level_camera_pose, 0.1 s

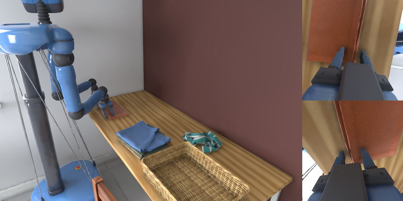R -348 784 1523, 13 99 8, 85 -16 50, 52. L -452 780 1701, 35 89 -31, -85 16 -50, 51. Base. Camera 805, 0 39 92, 100 0 0
R413696631513599508585484550052 L387695675535589469415516450051 B500500500

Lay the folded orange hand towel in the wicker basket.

R413697631513599508585485550046 L387696675535589470415516450046
